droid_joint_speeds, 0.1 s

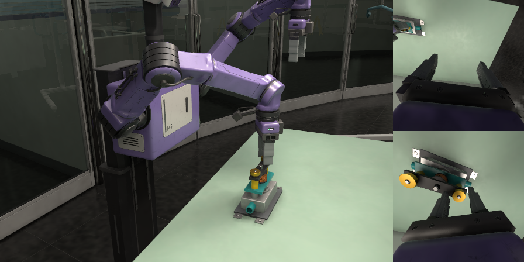R joints 135 18 52 99 -25 -81 48, 471 -56 131, 0 1 -100, -54 84 1, 46. L joints 153 35 54 76 9 -139 86, 475 242 393, 0 0 -100, 0 100 0, 94. Torso joints 684. Base. Camera 793 -1079 609, -45 82 -35, 88 47 -3

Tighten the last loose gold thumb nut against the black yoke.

[0.26, 0.07, 0.10, -0.10, 0.38, -0.42, 0.06, 0.08, 0.01, -0.01, -0.01, -0.01, 0.02, -0.01, 0.00, 0.00, -0.004, 0.000, 0.000, 0.00]
